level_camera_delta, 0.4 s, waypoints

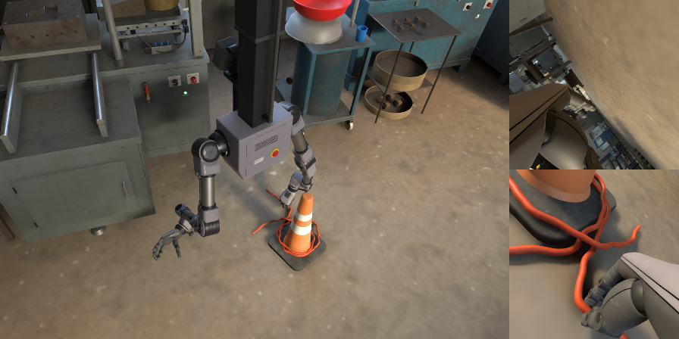R 298 1977 1568, 11 97 23, -64 24 -73, 7, tips 15 34 125, 21 59 128, 5 55 126, -11 46 120, -28 48 109. L -363 1747 1040, 4 15 -99, 98 -19 1, 96, tips 15 12 123, 26 -105 124, 5 -106 125, -16 -106 122, -40 -102 103. Base. Camera 2003, 3 72 69, 100 -4 0

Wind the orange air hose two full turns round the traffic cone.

R494501501500500500493t502525490i499481492m500493497r500500500l500500500 L494499500500500500500 B493487500
